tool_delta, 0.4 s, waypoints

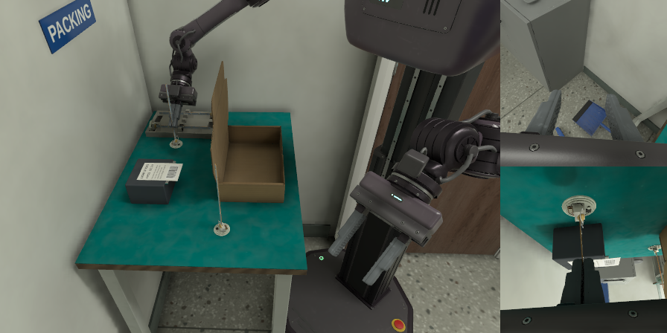R -251 560 899, -15 65 -75, 99 4 -17, 1. L 144 406 278, -60 64 -48, -62 0 78, 50. Base. Camera 685, -1 64 77, 100 1 0

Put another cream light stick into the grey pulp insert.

R495499492485513471499 L501500502500500500500 B500500500
